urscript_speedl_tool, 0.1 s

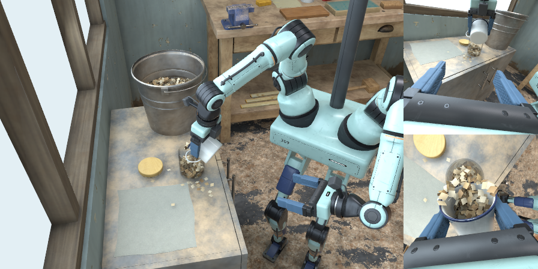R -18 785 884, -11 97 20, 60 -10 80, 81. L 225 787 684, -81 21 55, 56 0 83, 94. Camera 1748, -2 64 77, 100 3 0

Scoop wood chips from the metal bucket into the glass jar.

speedl(in_tool([0.016, 0.003, 0.008, -0.01, -0.67, 0.02]), a=5) # right
rq_move(61) # right
speedl(in_tool([0.000, 0.000, 0.000, 0.00, 0.00, 0.00]), a=5) # left
rq_move(0) # left
